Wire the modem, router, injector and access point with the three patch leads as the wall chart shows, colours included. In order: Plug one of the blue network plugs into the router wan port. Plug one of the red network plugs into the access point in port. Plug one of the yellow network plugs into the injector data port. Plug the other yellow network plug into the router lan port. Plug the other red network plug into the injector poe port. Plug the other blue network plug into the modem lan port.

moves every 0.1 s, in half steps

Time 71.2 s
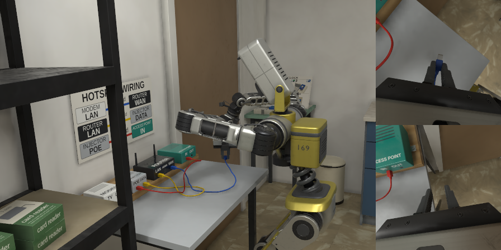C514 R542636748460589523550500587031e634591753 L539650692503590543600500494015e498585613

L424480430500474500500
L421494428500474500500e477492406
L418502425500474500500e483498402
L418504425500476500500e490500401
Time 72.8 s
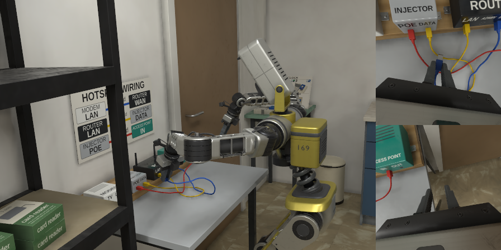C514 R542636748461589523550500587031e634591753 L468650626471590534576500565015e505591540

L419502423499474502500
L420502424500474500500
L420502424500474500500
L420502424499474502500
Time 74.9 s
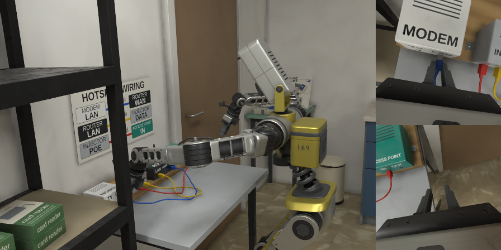C514 R542636748461589523550500587031e634591753 L431658601460589522550500587015e505595540

L485500509
L482500510
L482500511
L479500512
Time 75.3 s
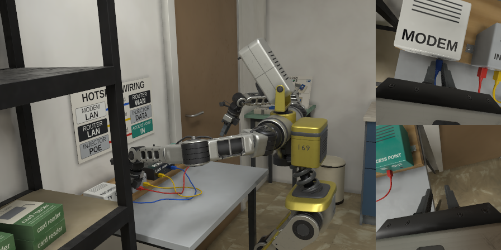C514 R542636747460589523550500587031e634591753 L429658602461590522550500587015e503595543

L476500513
L482500510
hold
L489500506
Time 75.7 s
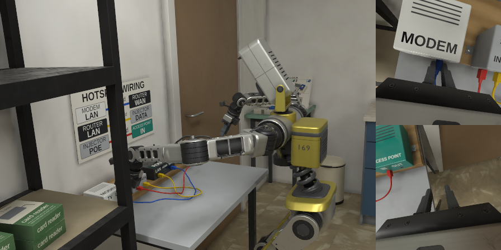C514 R543636747460589523550500587031e634591753 L429658602462590521550500587015e502595544

L494500504
L499500502
L503500499
L504500500
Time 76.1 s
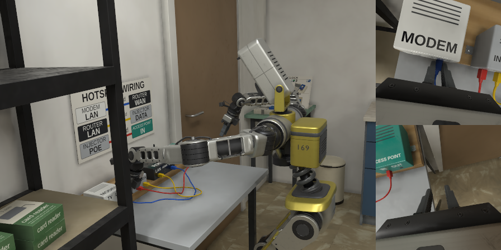C514 R542636748461589523550500587031e634591753 L429658602460589522550501587015e503595543

hold
hold
L504500500501500498516
hold
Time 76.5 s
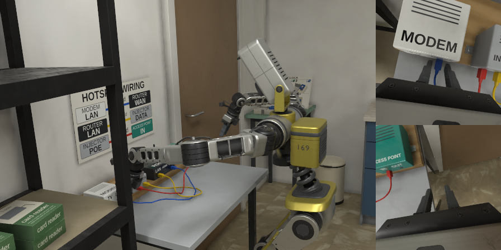C514 R542636748461589523550500587031e634591753 L429658602460589523549500587031e503595543

hold
hold
L503494497
L507480494
L518462489499500502503
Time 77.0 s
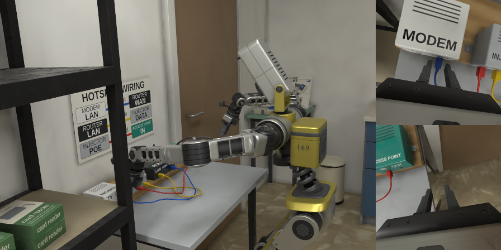C514 R542636748461589523550500587031e634591753 L430658602461589523550500587031e504595541

L533442480502500505500
L548432471507500510508
L561432464509500515500
L568434461511500520507
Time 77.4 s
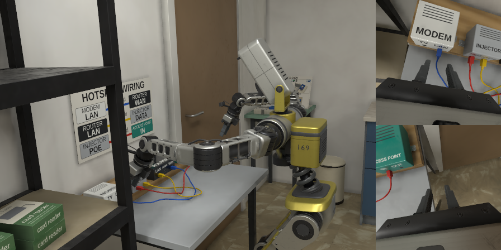C514 R542636748461589523550500587031e634591753 L440643596454585526550500587040e515596529

L571436460512500521500
L561448464511500518500
L542464475509500515500
L526478487
